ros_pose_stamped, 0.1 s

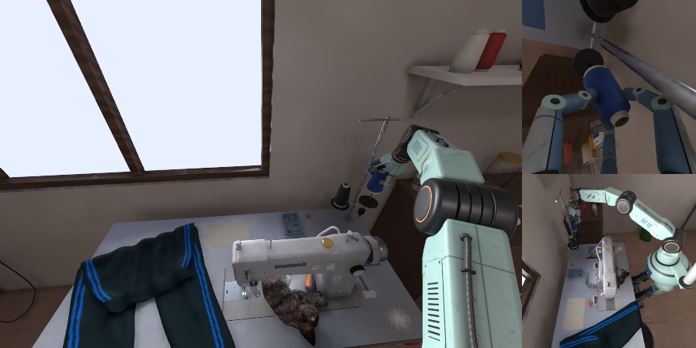R 673 -354 265, 42 -11 -90, 87 -23 44, 42, tips 0 -27 146, 26 15 146, -27 16 146. Base. Camera 61 203 754, 80 -6 -59, -8 -100 0
pose: {position: {x: 0.6731, y: -0.3536, z: 0.2646}, orientation: {x: 0.773, y: 0.594, z: 0.137, w: 0.178}}
gripper: {position: 0.0424}
thumb: {thumb_x: 0.0000, thumb_y: -0.0267, thumb_z: 0.1456}
index: {index_x: 0.0256, index_y: 0.0154, index_z: 0.1460}
middle: {middle_x: -0.0266, middle_y: 0.0160, middle_z: 0.1462}
base: {forward: 0.0000, left: 0.0000, turn_left: 0.000}

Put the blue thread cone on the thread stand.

pose: {position: {x: 0.6722, y: -0.3535, z: 0.2276}, orientation: {x: 0.773, y: 0.593, z: 0.138, w: 0.178}}
gripper: {position: 0.0271}
thumb: {thumb_x: 0.0000, thumb_y: -0.0236, thumb_z: 0.1445}
index: {index_x: 0.0063, index_y: 0.0107, index_z: 0.1382}
middle: {middle_x: -0.0060, middle_y: 0.0116, middle_z: 0.1383}
base: {forward: -0.0002, left: 0.0002, turn_left: 0.000}
